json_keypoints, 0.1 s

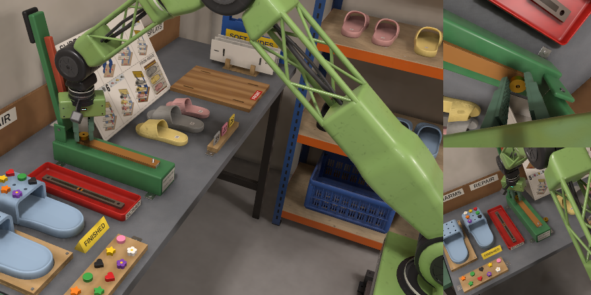R 986 -48 72, 6 -7 -100, 75 66 0, 25. Camera 258 909 834, 28 -79 -54, -92 -39 10
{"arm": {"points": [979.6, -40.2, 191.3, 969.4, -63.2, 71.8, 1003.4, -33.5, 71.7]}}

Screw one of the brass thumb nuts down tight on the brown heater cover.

{"arm": {"points": [978.2, -41.7, 191.3, 967.9, -69.6, 71.8, 1004.1, -27.9, 71.7]}}
